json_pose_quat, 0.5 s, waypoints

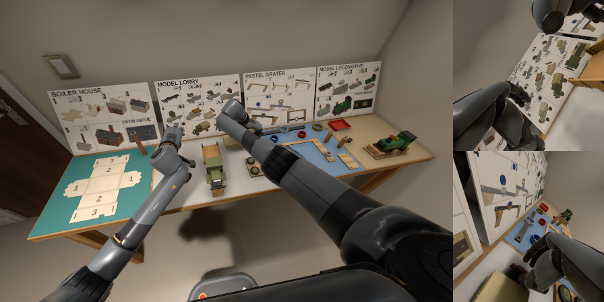R 714 -233 43, 1 -1 -100, 6 -100 1, 22, tips 17 27 124, 25 66 125, 6 66 125, -13 40 67. L 661 124 120, 58 22 -79, -81 25 -53, 73, tips 17 -2 123, 28 -92 125, 6 -92 125, -13 -40 67. Base. Camera 128 -12 608, 67 -11 -74, -16 -99 0
{"right": {"position": [0.714, -0.233, 0.043], "rotation": [0.003, 1.000, 0.031, 0.006], "gripper": 0.022, "thumb": [0.017, 0.027, 0.124], "index": [0.025, 0.066, 0.125], "middle": [0.006, 0.066, 0.125], "ring": [-0.013, 0.040, 0.067]}, "left": {"position": [0.661, 0.124, 0.120], "rotation": [0.309, -0.602, 0.729, -0.107], "gripper": 0.073, "thumb": [0.017, -0.002, 0.123], "index": [0.028, -0.092, 0.125], "middle": [0.006, -0.092, 0.125], "ring": [-0.013, -0.040, 0.067]}, "base": [0.000, 0.000, 0.000]}

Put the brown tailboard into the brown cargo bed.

{"right": {"position": [0.710, -0.233, 0.031], "rotation": [-0.001, 1.000, 0.026, 0.004], "gripper": 0.011, "thumb": [0.018, 0.038, 0.121], "index": [0.025, 0.060, 0.124], "middle": [0.006, 0.061, 0.123], "ring": [-0.013, 0.040, 0.066]}, "left": {"position": [0.662, 0.124, 0.121], "gripper": 0.074, "thumb": [0.017, -0.001, 0.123], "middle": [0.006, -0.091, 0.125]}}
